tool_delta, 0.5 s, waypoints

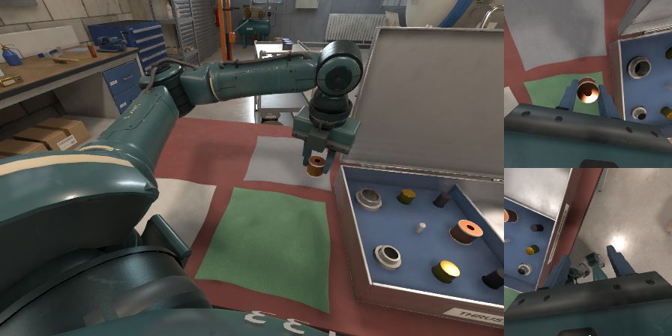R 413 246 -20, 16 98 9, 44 1 -90, 68. L 145 287 358, 8 99 15, 83 2 -55, 35. Base. Head 43 40. Camera 415, 0 64 77, 100 0 0

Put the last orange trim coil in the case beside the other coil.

R500500500 L516690505496500525496 B500500500 E500500
